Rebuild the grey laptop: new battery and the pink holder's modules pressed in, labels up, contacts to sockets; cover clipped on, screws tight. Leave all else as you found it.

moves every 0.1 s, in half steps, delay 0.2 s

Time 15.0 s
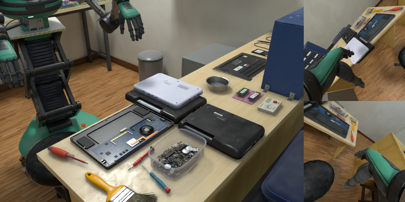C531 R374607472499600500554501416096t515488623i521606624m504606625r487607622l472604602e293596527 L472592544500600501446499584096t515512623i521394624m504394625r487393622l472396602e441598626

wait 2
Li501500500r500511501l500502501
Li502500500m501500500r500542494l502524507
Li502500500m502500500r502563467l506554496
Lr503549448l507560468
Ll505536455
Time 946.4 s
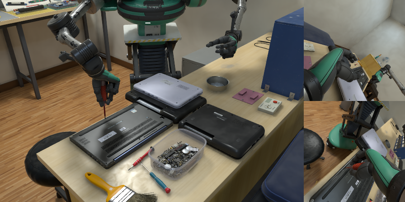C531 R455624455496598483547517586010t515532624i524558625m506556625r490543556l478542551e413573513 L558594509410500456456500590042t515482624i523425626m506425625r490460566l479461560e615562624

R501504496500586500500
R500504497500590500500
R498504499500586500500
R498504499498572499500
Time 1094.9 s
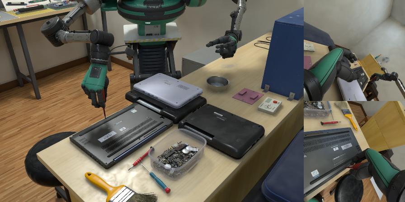C531 R453625454498598519476518405009t515533624i523558625m506556625r490543556l478542551e399581528 L558594509410500456456500590042t515482624i523425626m506425625r490460566l479461560e615562624

R500510503503484500500
R500508503501480498500
R500508503500480500500
hold
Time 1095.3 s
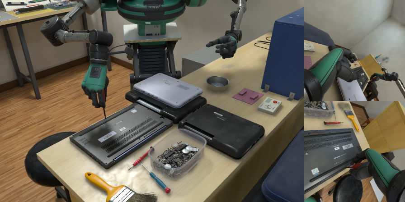C531 R453624454497598520483519403009t516533624i523559625m506556625r490543556l478542551e399581528 L558594509410500456456500590042t515482624i523425626m506425625r490460566l479461560e615562624

Rt502520493i498488496
hold
hold
R500500503t502519493
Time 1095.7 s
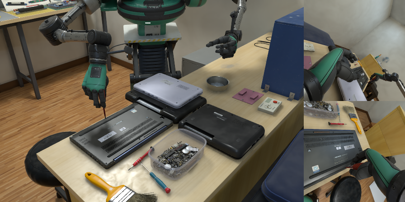C531 R453624454495598519490518402009t515533624i523559625m506556625r490543556l478542551e397581529 L558594509410500456456500590042t515482624i523425626m506425625r490460566l479461560e615562624

R500494503t502518494i498489496
R500488500t502517494
R498484499
R500488500
Rt502516495m500497499
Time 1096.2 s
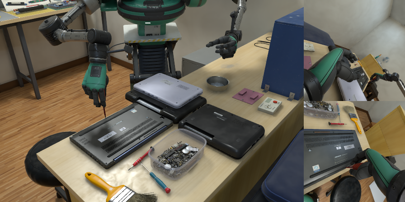C531 R453623454495598519489519402010t515533624i524559626m506556625r490543556l478542551e397580529 L558594508410500456456500590042t515482624i523425626m506425625r490460566l479461560e615562624

hold
hold
R502502501498476499500
R500504503497452497500
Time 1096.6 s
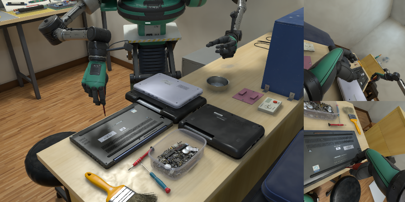C531 R453622454495598519490519402010t515533624i524559626m506556625r490543556l478542551e397580528 L558594508410500456456500590042t515482624i523425626m506425625r490460566l479461560e615562624

R499506504495444496500i499490496e471482520
R500506503495448496500
R502504501497466497500
hold
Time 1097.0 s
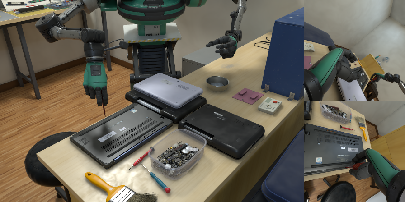C531 R453623454491598515521517404010t515533624i524559625m506556625r490543556l478542551e394578531 L558594509410500456456500590042t515482624i523425626m506425625r490460566l479461560e615562624

hold
R500498500500500500500
hold
Rt502518494i497490496m500496498
R498502499t503519493i497489496m500495498
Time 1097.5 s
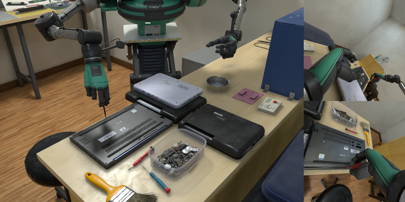C531 R454623454491599513531516406009t515533624i525558625m506556625r490543556l478542551e392577532 L558594508410500456456500590042t515482624i523425626m506425625r490460566l479461560e615562624

R497504500t503520493
R497506500i497488496
R498504499
R500502500
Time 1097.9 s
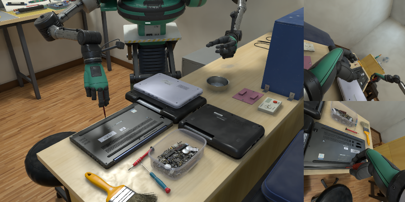C531 R453624454491599513531516406009t516533624i525559625m506556625r490543556l478542551e392577532 L558595508410500456456500590042t515482624i523425626m506425625r490460566l479461560e615562624

hold
hold
hold
R501500498
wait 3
